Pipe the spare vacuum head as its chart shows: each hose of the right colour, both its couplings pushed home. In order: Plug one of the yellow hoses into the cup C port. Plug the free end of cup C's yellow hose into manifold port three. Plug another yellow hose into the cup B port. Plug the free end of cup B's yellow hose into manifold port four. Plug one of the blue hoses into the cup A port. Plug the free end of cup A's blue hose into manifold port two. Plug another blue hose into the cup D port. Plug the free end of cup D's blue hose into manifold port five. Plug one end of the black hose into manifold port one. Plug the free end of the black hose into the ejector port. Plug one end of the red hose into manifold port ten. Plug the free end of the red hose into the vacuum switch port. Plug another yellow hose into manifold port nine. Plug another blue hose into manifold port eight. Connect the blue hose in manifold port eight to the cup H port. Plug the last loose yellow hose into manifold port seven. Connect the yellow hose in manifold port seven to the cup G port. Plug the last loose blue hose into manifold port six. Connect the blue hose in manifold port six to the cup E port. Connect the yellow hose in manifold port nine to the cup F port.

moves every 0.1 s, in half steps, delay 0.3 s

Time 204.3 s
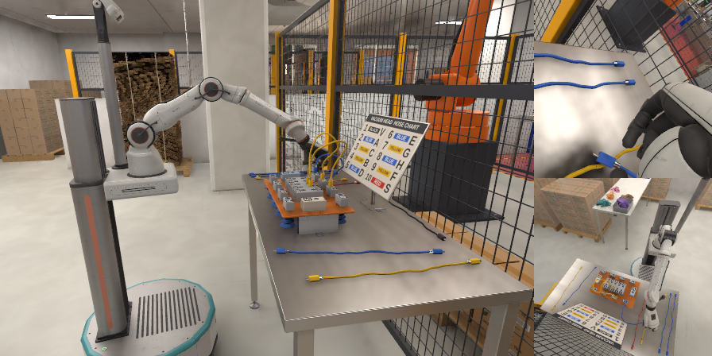C516 R560614649511599488572500569017t524540654i525593657m509562605r486557594l470555585e441504612

R501518498
R499510498
hold
hold
Rt500503500i500497500
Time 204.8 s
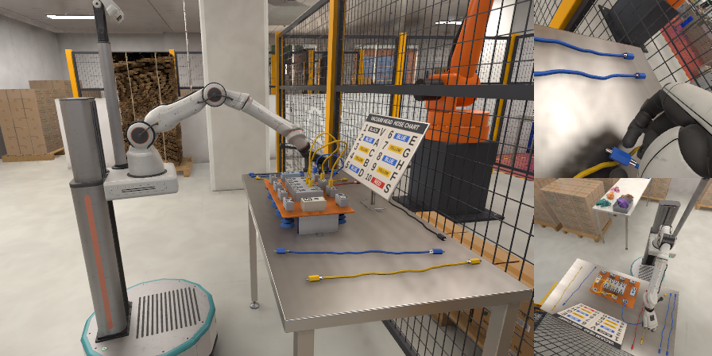C516 R561621649511599488572500569017t524540654i525593657m509562605r486557594l470555585e443508613

Rt500505500i500495500
Ri500495500
Ri500495500
Rt500502500i501495500
Rt500502500i501495500
Rt500503500i501494499
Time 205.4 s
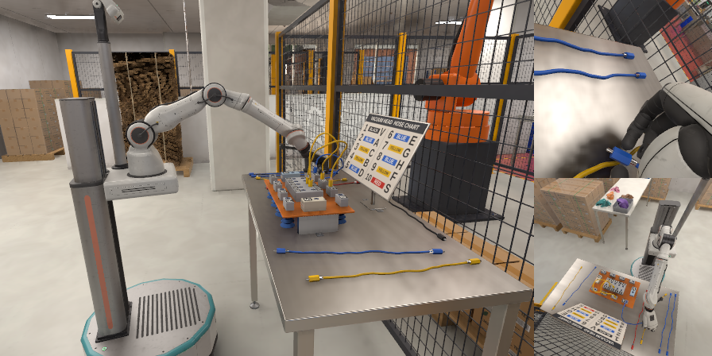C516 R561621649511599488572500569010t524544654i525589657m509562605r486557594l470555585e443508613

Rt500503500i500495500
Rt500504500i500495500
Rt500504500i500495500
Rt500499500i500499499
Rt500501499i500497498m500500499r500500499l500500499
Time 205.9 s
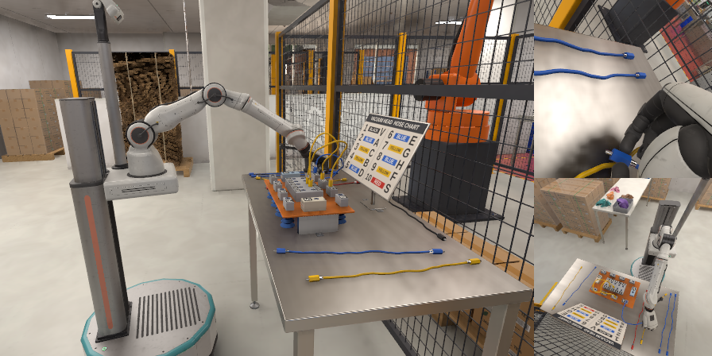C516 R561621649511599488572500569003t524548655i526582657m509562605r486557594l470555585e443508613

Rt501503498i501496497m500500496r500500496l500501497
Rt501506497i501494497m500499495l501501496
Ri501495498m500500495r500500496l501501496
Rm500500495r500500496l501501496
Rt500504499i501495498m500500496r500500496
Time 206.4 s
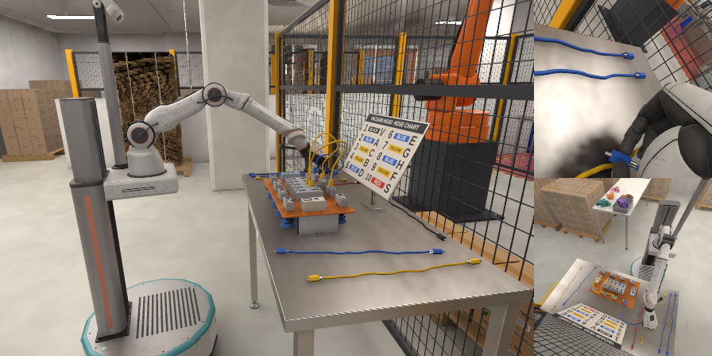C516 R561621649511599488572500569001t524549654i526579656m509562603r486557592l470556583e443508613

Rt500505499m500500496r500501496l500501497
Ri501494498m500500496r500501496l500501497
Rt501507498i501493497m500500496r500501496l500501497
R498494499i501492496m500501498r499502498
R498488499t501508497i502491496m500501501r499502500l500500501
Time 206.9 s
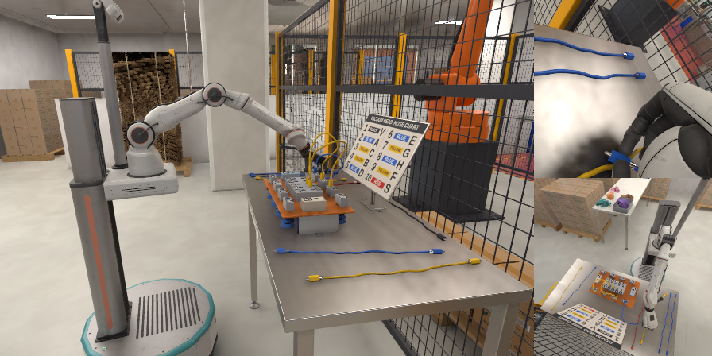C516 R561621649511599488572500569000t525550654i526579656m509562595r486557586l470557577e443508613

R498482499t501509496i502490495m500500503r499501502
R498480499t501510496r500500502l501499502
R494474498499496498500i502489494
R490464497497490495500t501511495
R483440495494482492500t501512495i502488494
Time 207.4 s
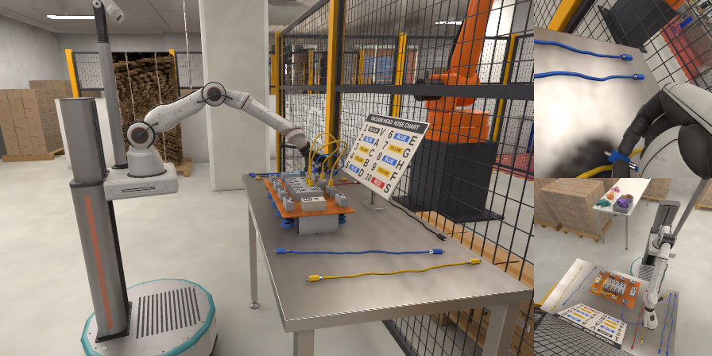C516 R561618649511599488572500569000t525550654i526578657m509562595r486559584l469558576e442507613

R470420487491476489500
R455400477489472487500t501513494i502487492r500500499
R443394467489468487500
R436396461489468488500t501514494i502486492m500501499l500500499
R432400455488470490500
